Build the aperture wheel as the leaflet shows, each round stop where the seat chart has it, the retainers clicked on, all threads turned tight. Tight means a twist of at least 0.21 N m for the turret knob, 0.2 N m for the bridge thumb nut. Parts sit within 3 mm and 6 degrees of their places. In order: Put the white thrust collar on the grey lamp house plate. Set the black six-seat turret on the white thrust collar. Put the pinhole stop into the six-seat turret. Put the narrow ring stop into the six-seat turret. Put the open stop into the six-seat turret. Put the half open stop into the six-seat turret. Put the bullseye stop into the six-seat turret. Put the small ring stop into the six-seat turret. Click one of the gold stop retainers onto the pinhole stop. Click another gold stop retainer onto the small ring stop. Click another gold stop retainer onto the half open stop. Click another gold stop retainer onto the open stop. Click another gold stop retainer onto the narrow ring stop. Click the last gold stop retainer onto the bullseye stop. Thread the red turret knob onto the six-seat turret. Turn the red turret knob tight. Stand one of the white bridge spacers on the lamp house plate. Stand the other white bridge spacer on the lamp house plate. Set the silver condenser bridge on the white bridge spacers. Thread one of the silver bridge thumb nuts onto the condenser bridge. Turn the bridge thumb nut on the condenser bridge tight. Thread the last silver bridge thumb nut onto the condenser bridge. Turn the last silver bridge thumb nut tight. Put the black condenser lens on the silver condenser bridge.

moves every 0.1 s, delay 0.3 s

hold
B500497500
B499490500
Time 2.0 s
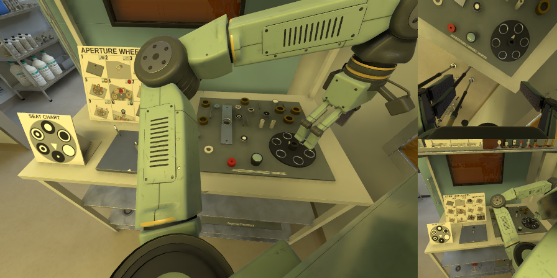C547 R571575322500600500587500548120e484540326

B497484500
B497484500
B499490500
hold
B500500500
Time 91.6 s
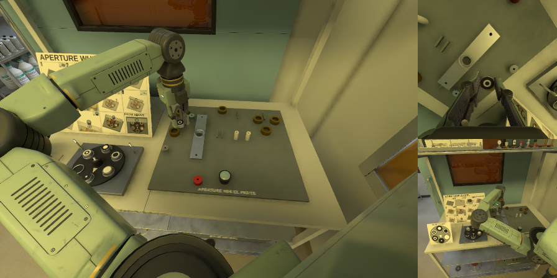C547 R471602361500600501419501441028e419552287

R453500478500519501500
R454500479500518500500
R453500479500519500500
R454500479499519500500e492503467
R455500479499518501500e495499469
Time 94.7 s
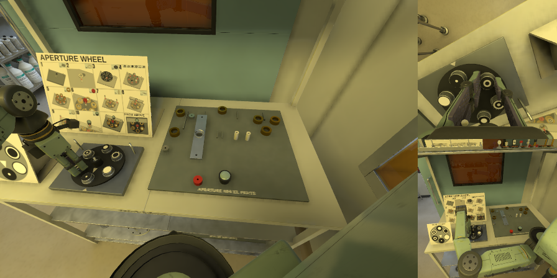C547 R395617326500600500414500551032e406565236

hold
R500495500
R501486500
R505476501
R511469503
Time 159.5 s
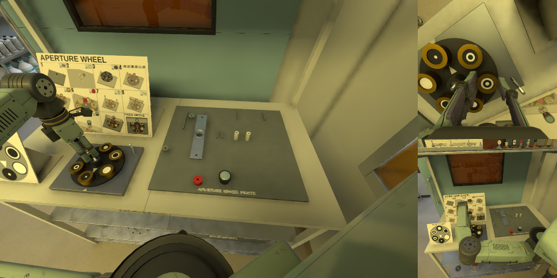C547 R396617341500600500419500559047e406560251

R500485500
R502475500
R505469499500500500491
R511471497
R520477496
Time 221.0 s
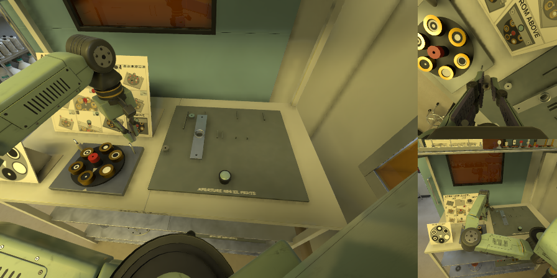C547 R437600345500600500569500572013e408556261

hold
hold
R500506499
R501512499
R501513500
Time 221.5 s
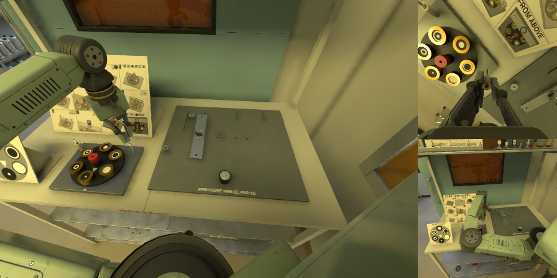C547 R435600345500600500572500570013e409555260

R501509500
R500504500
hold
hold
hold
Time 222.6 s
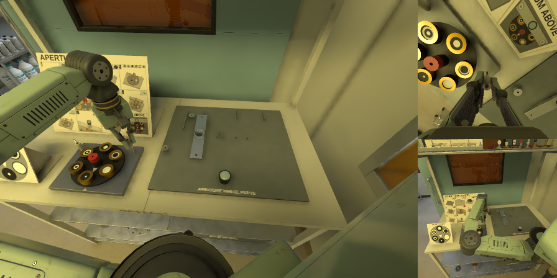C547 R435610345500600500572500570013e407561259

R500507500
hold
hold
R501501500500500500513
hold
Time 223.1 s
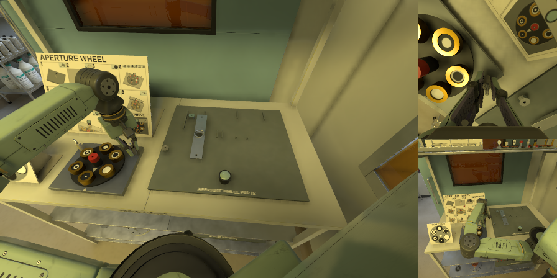C547 R435617345500600500572500570013e407564259

hold
hold
hold
hold
R499495500
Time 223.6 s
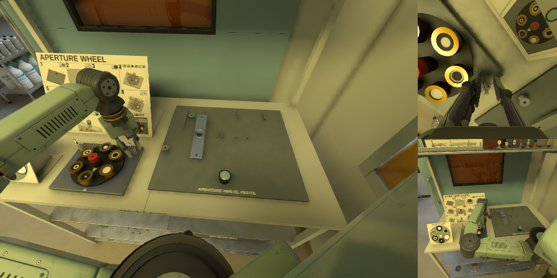C547 R435618345500600500572500570026e407564259

R499487500
R500477500
R501468500
R505466502500500500530
R511469505
R520480508499503500500
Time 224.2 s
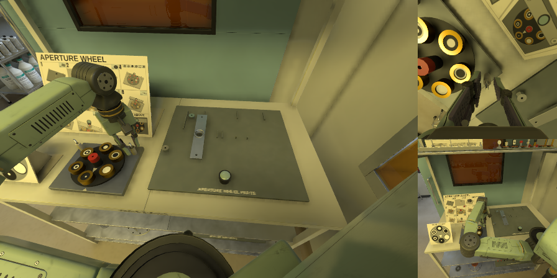C547 R435610345500600501572500570026e408559259

R530493512499508500500
R538503515500513500500
R542509517500516500500
R544512517500518500500
R544512518500518500500
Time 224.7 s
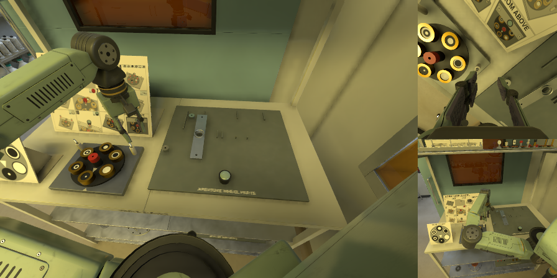C547 R445599349500600500577500564051e411554269

R544511518501518500500
R544512518501518499500
R543512517500518499500
R541511516500518500500
R538510514500518500500
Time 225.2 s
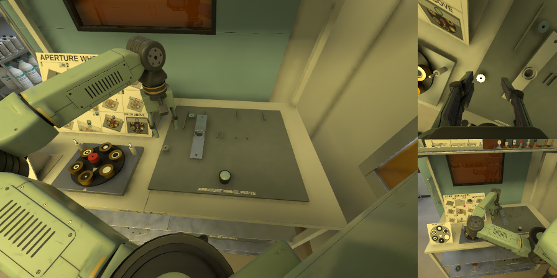C547 R469605359500600500594500535056e418557288

R532508513501518500500
R524506510501515500500
R517505507500511499500
R510503504500507499500
R505501501
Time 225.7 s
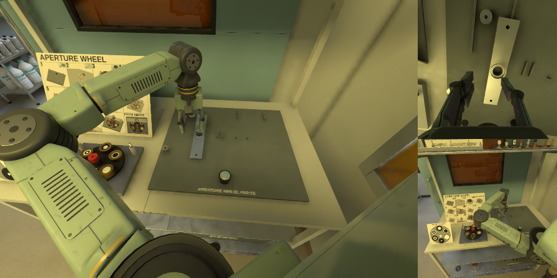C547 R489611367499600500600501502056e427560303

R501500500
hold
hold
R499509499501500500500
R499518498502500500500
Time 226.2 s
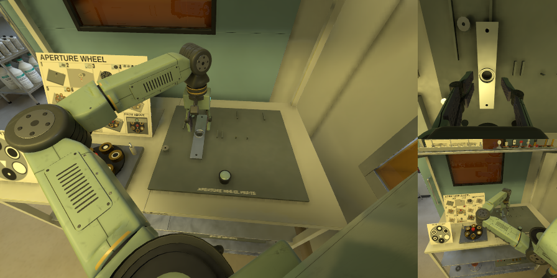C547 R493612368500600500600500493056e429561305

R499521499503500500500
R500519501503500500500
R500512501503500500500
R500505500
R500501500
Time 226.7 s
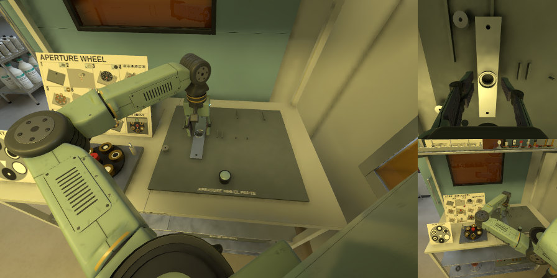C547 R493620368500600504600500493056e427565304

R500500501501500500500
R500500500501500500477
R500500500
hold
hold
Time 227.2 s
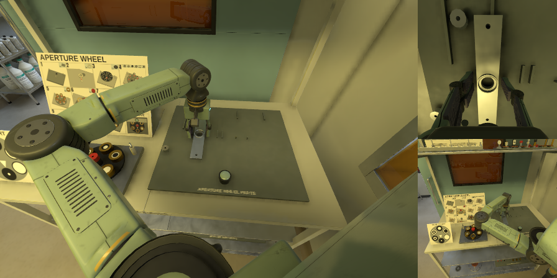C547 R493621368500600506600500493056e426565303

hold
hold
hold
hold
hold
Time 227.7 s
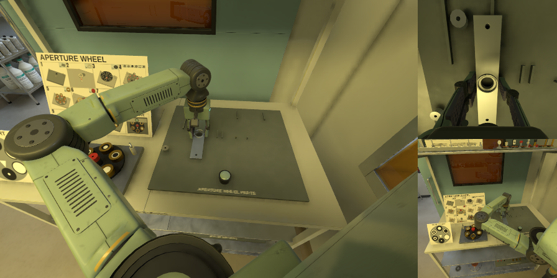C547 R493621368500600506600500493043e426565303

hold
R500495499499500500500
R499490499498500500500
R497483498497500500500
R494480495497500500500
R488479490497500500500
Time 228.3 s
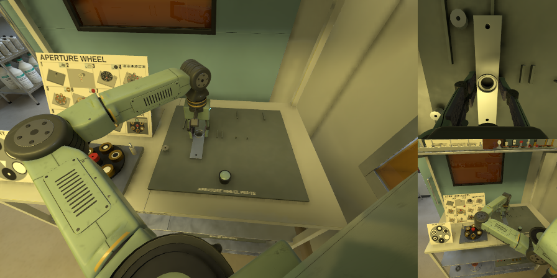C547 R493620368500600505600500493043e427564303

R482481486
R478486482499498500500
R476491480499496500500
R474493479499491500500
R474494479499487500500
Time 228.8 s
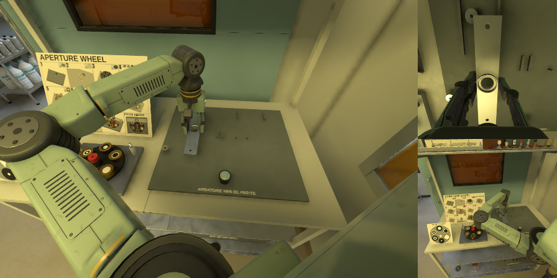C547 R486611363500600501600500493043e423560297

R473494479499484500500
R472494481500483500500
R471495484500482500500
R470495485499481500500
R469496487499481500500
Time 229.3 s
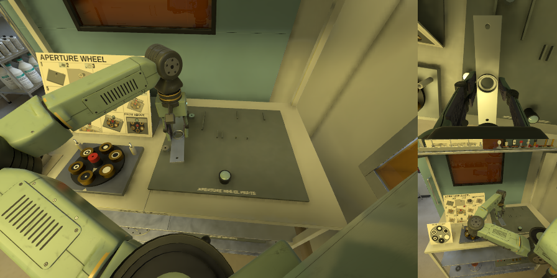C547 R472607352500600500599500515043e414559281

R468496488500482501500
R468496490500482501500
R468496493500482500500e496494477
R467497496500482500500
R466498497500481500500
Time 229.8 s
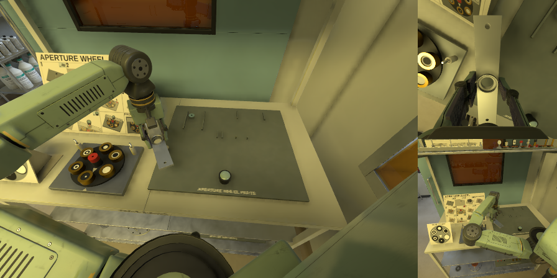C547 R455605344500600500588500548043e409557266

R466498499500481500500
R466498501500482501500
R467498503500482501500
R467499505500482500500
R467500506500482500500
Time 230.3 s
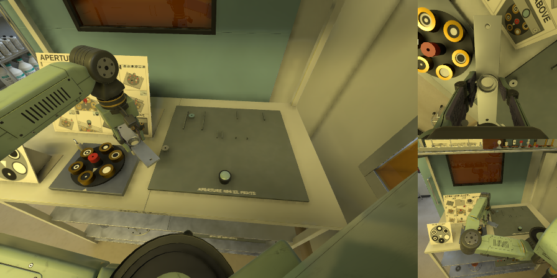C547 R437604343501600500565499576043e408556257

R469499506500482501500
R473499505500481501500
R476499505500481500500
R480499504500484500500
R484499503500486501500
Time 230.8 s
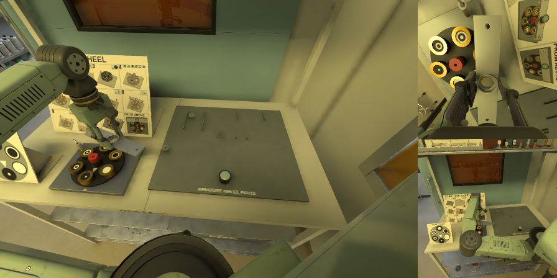C547 R420604345500600500535500594043e408555256

R488499502501490501500
R491499502501494500500
R495500501500497500500
hold
hold
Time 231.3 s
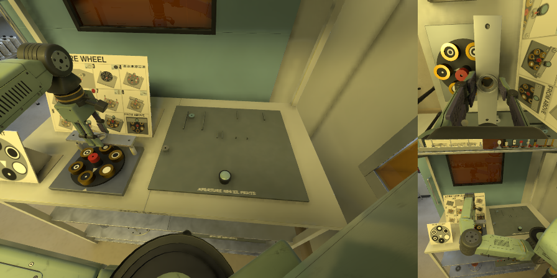C547 R410604347500600500510500599043e408555257

hold
R500504499
R500510499
R499512499
R500509500
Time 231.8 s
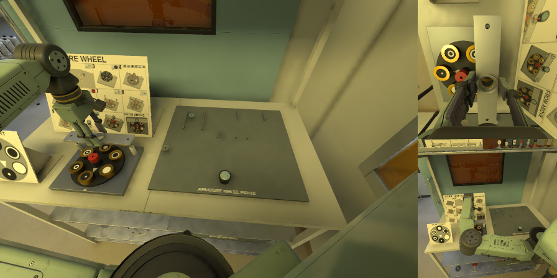C547 R410604347500600500509500600043e408555257

R500504500
hold
hold
hold
R500503500
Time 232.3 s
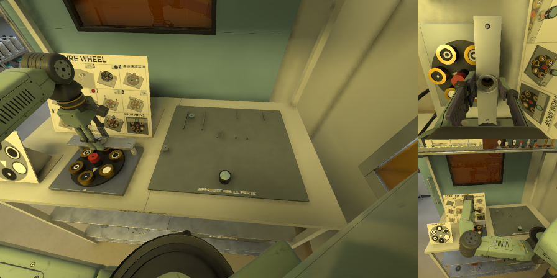C547 R409609347500600500509500600043e408557257

R500507500
R500508500
R500506500
hold
hold
hold
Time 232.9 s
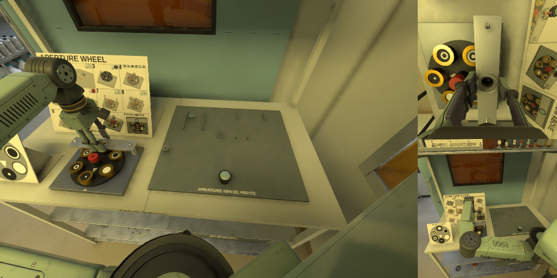C547 R409612347500600500509500600043e407558257

R500501500500500500510
hold
hold
hold
R500498500
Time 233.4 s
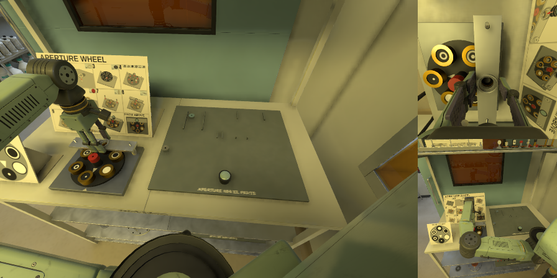C547 R409612347499600500509500600051e407558257

R500494500
R500490500
R501487500
R502484500
R503481500
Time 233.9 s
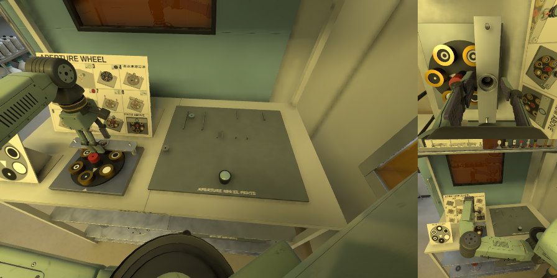C547 R409610347500600500509500600054e408557257

R505481500500500500483
R508484500
R512489501500499499500
R516494501500497499500
R520499501500493500500
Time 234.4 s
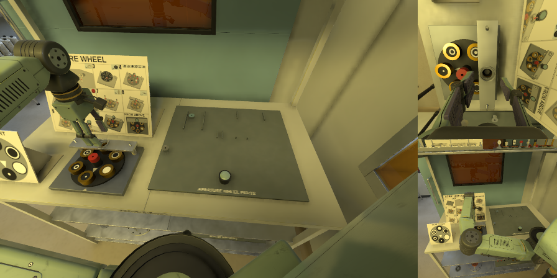C547 R412601347499600500509500600048e409553257

R523503501500489500500
R525506501500485500500
R526507502500482500500
R526507502500482500500
R527507502500482499500
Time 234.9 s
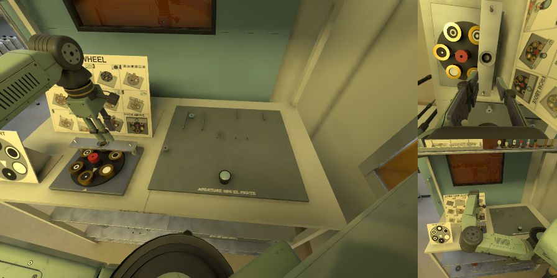C547 R423601348500600501492499600036e410550258

R527508501500482499500
R526508501500481500500
R525507501500482500500e501503510
R527507502500482499500e499509511
R527508502500481499500e501504511
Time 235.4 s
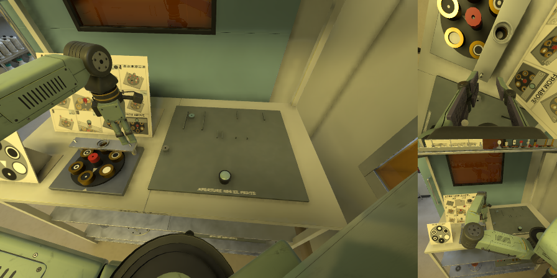C547 R437605348499600500459500591036e412547262

R526508502500481500500
R525507501500481500500e503499511
R522506500500482499500e500508511
R519506501500482499500e500509511
R517505501500482500500e502503509
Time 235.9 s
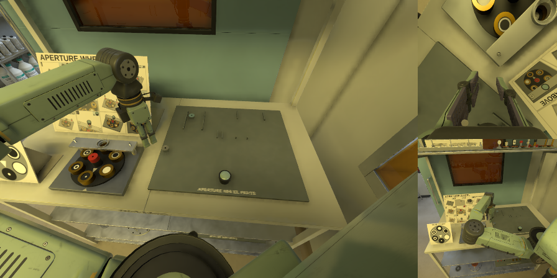C547 R451609349499600500430500572036e412549268

R515504501500482500500
R512504501500483500500
R509503501500486500500
R507502500500490500500
R505501500500495500500
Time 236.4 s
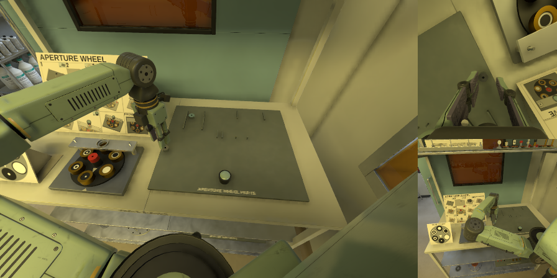C547 R460611350500600500411500545036e414549272

hold
hold
hold
R499510500
R499519500
R499523499
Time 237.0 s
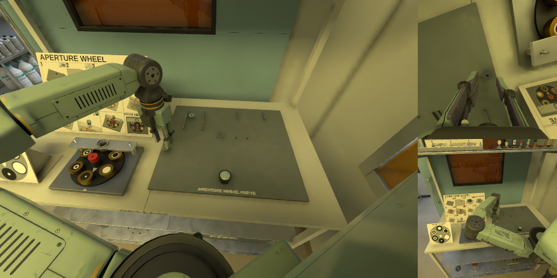C547 R462612350500600500407500536036e414548273

R500520500
R500513500
R500505500
hold
hold
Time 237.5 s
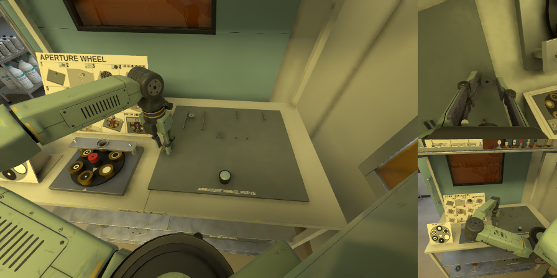C547 R462621350500600500407500536036e413552274

R500500500500500500477
hold
hold
hold
hold
hold
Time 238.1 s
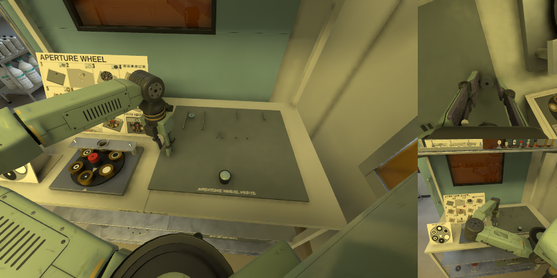C547 R462622350500600500407500536028e413552274

hold
hold
hold
hold
R500496500
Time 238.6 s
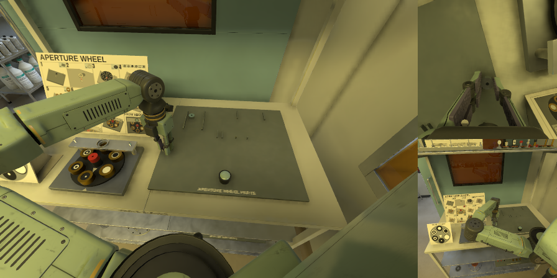C547 R462622350500600500407500536023e413553274

R500490500
R500484500
R499480500
R496477500
R493475500e498500495
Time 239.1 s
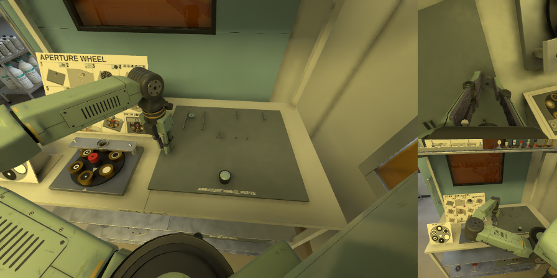C547 R462618350500600500407500536023e414551274

R487478499500499500500e494510495
R481483500e494508492
R474489500500496500500
R470492500500492500500
R469495500500488500500
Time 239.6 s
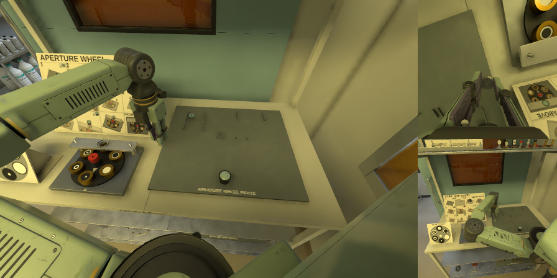C547 R456607350500600500406500535023e412552271

R468497500500484500500
R467498500500482501500
R468498500500482501500
R469498500500482500500
R468498500500481500500
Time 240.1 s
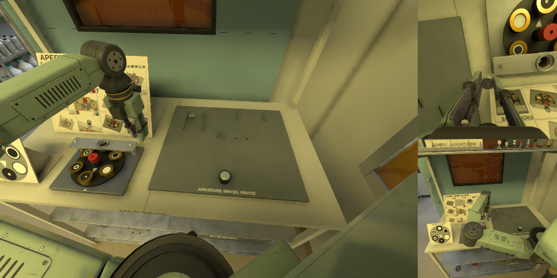C547 R439604350500600500401500512023e411551264

R467497500500481500500
R468497500500482501500
R468498499500482501500
R468498499500481501500
R469497500500482500500
